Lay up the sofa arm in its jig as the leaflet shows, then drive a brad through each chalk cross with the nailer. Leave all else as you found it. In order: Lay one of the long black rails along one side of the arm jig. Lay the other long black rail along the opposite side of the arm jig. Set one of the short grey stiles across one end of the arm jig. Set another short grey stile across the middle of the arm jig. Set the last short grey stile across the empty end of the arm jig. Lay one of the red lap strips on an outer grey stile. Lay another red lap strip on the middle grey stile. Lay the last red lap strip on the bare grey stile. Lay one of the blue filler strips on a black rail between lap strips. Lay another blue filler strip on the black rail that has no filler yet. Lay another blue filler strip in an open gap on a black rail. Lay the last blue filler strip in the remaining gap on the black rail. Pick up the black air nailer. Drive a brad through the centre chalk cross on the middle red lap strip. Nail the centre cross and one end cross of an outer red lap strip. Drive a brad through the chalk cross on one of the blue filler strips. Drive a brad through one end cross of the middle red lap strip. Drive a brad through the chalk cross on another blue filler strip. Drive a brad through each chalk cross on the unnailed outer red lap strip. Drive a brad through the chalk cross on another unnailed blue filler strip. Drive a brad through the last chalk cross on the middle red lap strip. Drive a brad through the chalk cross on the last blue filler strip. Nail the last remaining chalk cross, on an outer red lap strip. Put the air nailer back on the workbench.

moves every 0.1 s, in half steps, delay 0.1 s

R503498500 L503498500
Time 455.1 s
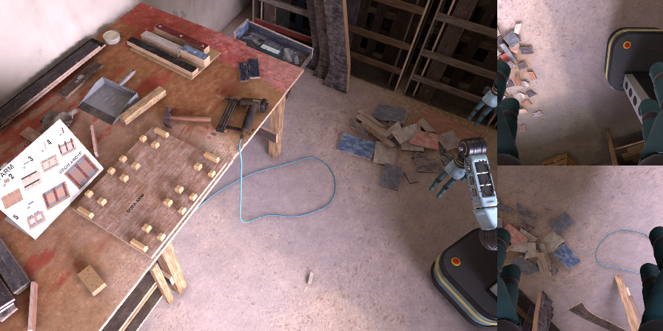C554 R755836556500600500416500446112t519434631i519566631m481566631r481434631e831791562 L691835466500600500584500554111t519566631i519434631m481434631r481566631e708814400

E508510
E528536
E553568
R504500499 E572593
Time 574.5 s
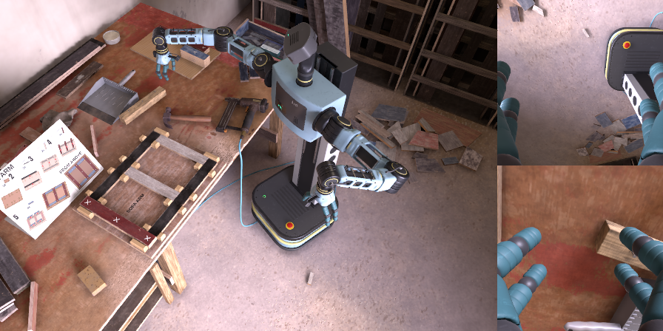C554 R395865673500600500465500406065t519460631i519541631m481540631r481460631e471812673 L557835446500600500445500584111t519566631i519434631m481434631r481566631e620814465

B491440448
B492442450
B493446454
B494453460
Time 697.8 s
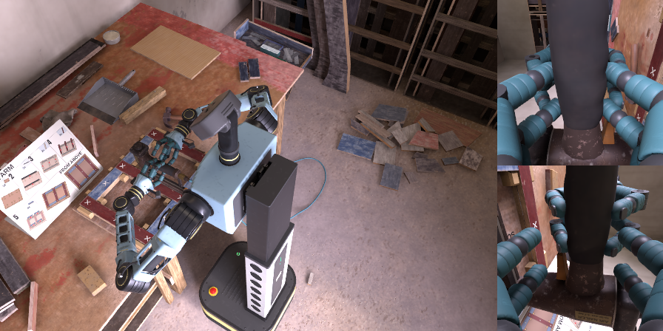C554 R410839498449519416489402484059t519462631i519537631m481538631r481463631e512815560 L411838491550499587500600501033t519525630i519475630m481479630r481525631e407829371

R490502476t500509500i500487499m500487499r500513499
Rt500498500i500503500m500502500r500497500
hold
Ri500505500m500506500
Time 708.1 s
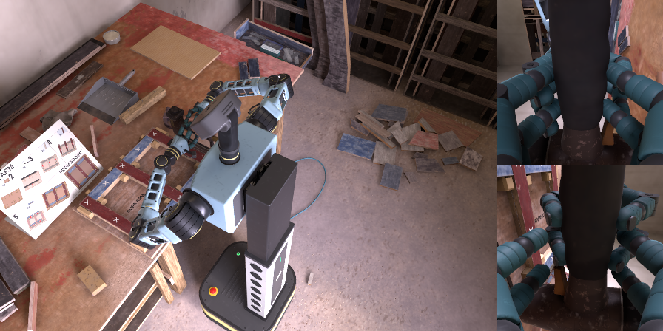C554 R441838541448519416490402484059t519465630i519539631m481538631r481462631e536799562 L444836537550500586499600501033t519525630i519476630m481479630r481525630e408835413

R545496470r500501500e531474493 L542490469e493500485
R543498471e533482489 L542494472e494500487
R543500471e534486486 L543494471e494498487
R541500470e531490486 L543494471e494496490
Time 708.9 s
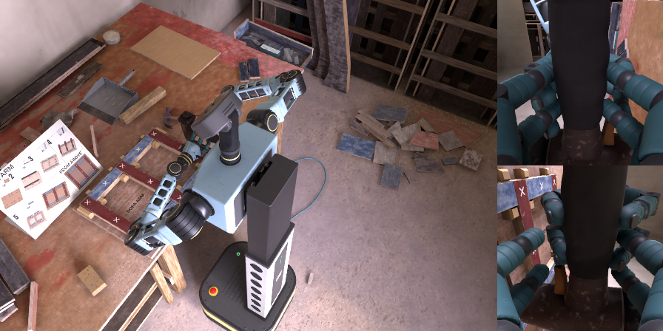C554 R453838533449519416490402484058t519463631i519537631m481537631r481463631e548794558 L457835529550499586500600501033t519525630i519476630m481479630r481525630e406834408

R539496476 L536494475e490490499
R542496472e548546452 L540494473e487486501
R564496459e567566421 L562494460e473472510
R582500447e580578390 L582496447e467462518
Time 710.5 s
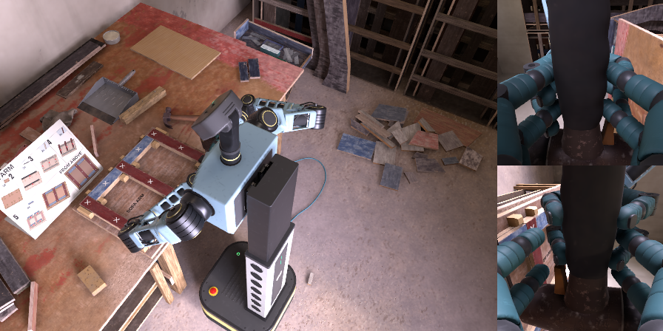C554 R473840521449519416490402484058t519463631i519537631m481537631r481463631e566812532 L475838517551500586499600501033t519525630i519476630m481479630r481525630e401830409

hold
hold
hold
hold
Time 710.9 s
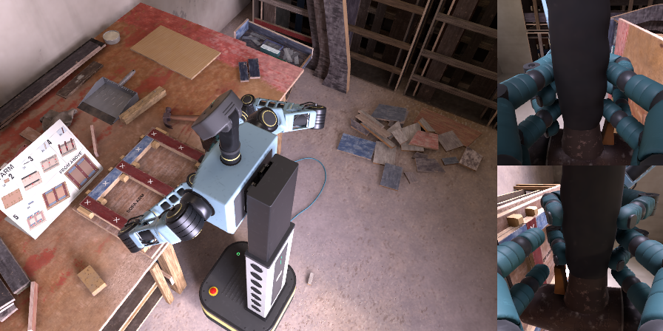C554 R473840521449519416490402484058t519463631i519537631m481537631r481463631e566812532 L475838517551500586499600501033t519525630i519476630m481479630r481525630e401830409

hold
hold
hold
hold
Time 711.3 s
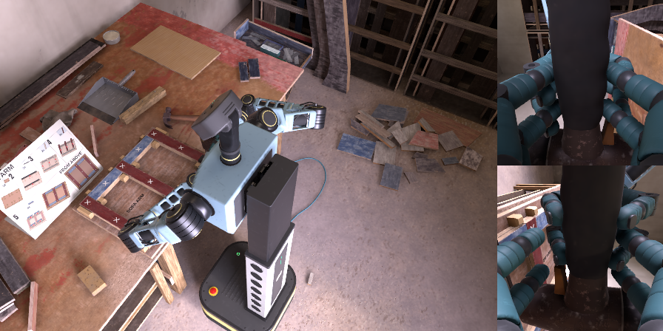C554 R473840521449519416490402484058t519463631i519537631m481537631r481463631e566812532 L475838517551500586499600501033t519525630i519476630m481479630r481525630e401830409

hold
hold
hold
hold
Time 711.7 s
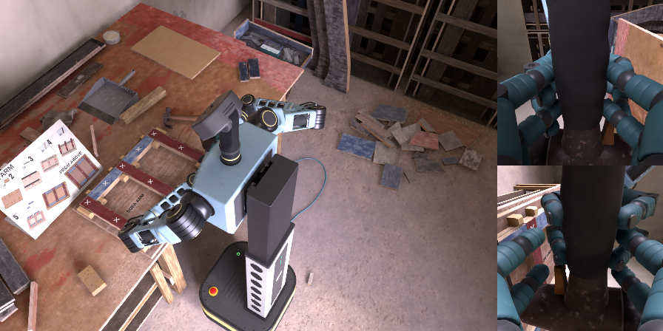C554 R473840521449519416490402484058t519463631i519537631m481537631r481463631e566812532 L475838517551500586499600501033t519525630i519476630m481479630r481525630e401830409

hold
hold
hold
hold
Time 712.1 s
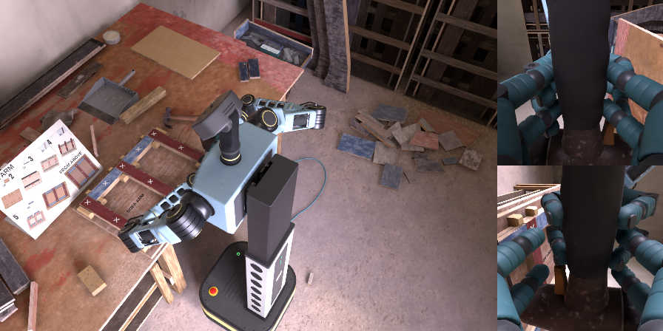C554 R473840521449519416490402484058t519463631i519537631m481537631r481463631e566812532 L475838517551500586499600501033t519525630i519476630m481479630r481525630e401830409

hold
R498508497 L499504498502498499500
R496516498e492516498 L496512500
R496518498e490522495 L496518500497498495500
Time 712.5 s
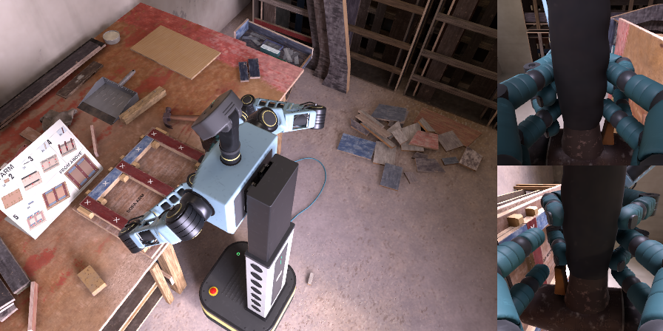C554 R472841521449519416490402484058t519463631i519537631m481537631r481463631e566813532 L475839518551499586500600501033t519525630i519476630m481479630r481525630e403832408

R499514498e492524491 L497518499495498491500
R500510496 L501516497493500488500
R502508496 L500518496492500486500
R502506496 L500516496i501545472r500451466
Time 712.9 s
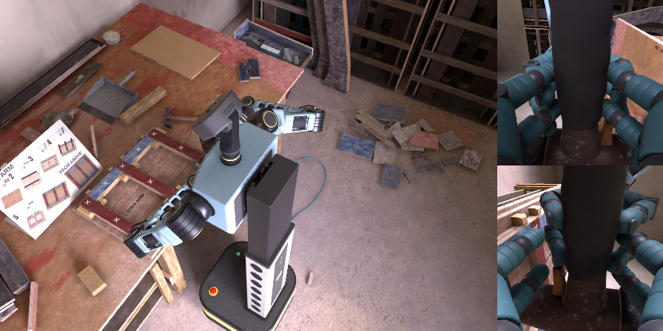C554 R472843521449519416490402484058t519463631i519537631m481537631r481463631e565816531 L475842518550499586505600498033t518525630i519476630m481477630r481523630e407835406

R501504497
hold
Rt500506500i500494500m500494500r500506500
Rt500512500i500488500m500488500r500512500
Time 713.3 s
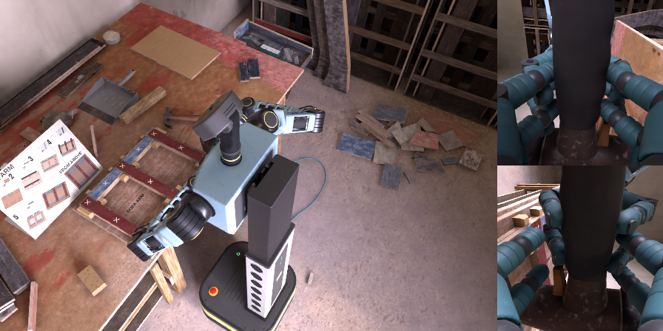C554 R472844521449519416490402484056t519464631i519536631m481536631r481464631e565816531 L475842518551499586506600498033t518525630i519476630m481476630r481522630e408837405

Rt500512500i500488500m500488500r500512500
Rt500504500i500495500m500495500r500505500
Rt500505498i500486497m500487497r500514497
Rt500516494i500467488m500469489r500533488
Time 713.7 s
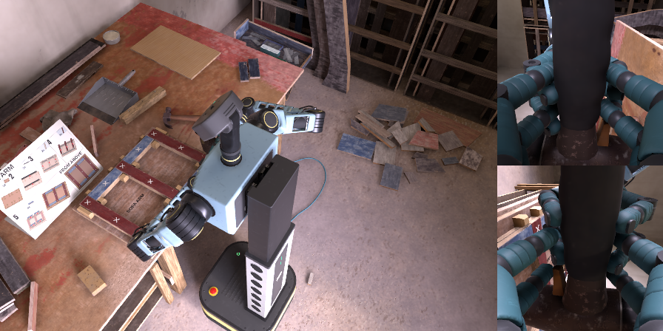C554 R472844521449519416490402484040t519475631i519531632m481531631r481468631e565816531 L475842518551499586506600498033t518525630i519476630m481476630r481522630e408837405

Rt500528487i500452474m500453475r500549474
Rt500526487i500450470m500451471r500550471
Rt500520492i500460481m500461482r500537483 L494502499
R498496501t500506498i500485496m500486496r500513496 L494496499499500498500
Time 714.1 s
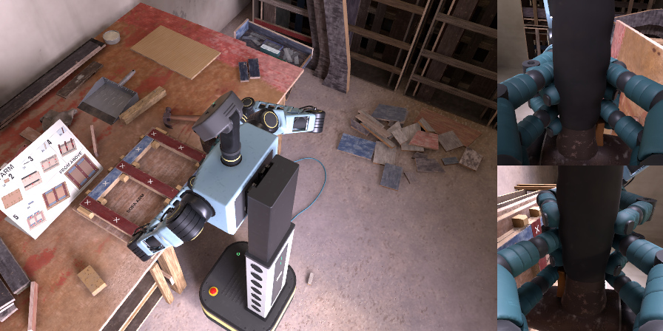C554 R472844521449519416490402484033t518480628i519528631m481528630r481474630e565816531 L475842518550499586506600498033t518525630i519476630m481476630r481522630e408837405

R498490501t500498500i500501500m500501500r500498500e498512489 L494484499503500505500
R498478501t500496500i500503500m500503500r500496500e497518483 L496470498505500509500
R497466499t500494501i500504500m500504500r500498500e498516485 L497458495505500509500
R492466486t500487502i500508500m500509500r500494500 L492460484504500507500
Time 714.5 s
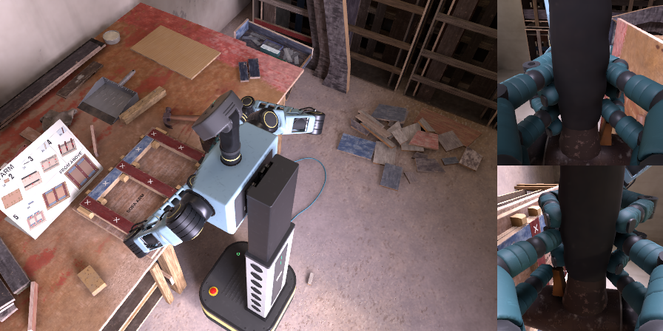C554 R472841522449519416490402484041t518476629i519532631m481532631r481466631e565818529 L475840518550499586502600500033t519525630i519476630m481478630r481524630e403832408

R484470470t500488502i500509499m500508500r500494500 L485464467
R470482439i500505499m500504500r500496500 L468476440
R454490413i500500499r500500501e491506505 L452484414
R442494397t500498500i500498500m500499500r500501500e486510511 L441488400
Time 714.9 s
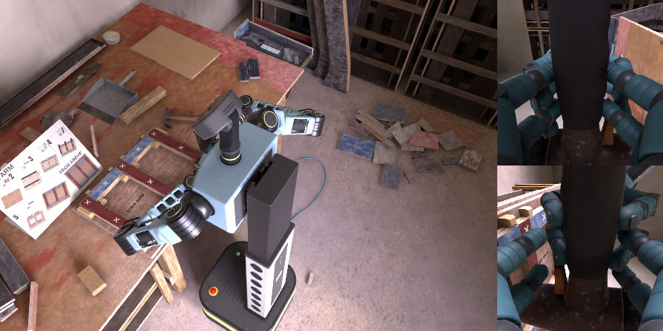C554 R467838514449519416490402484059t518464631i519539630m481538631r481462631e564819528 L470836511550499586500600500033t519525630i519476630m481478630r481524630e398828400

R440498394e481512519 L439494397
R450508411e480514517 L450508411
R465516435 L465518432
R481516462 L482516459
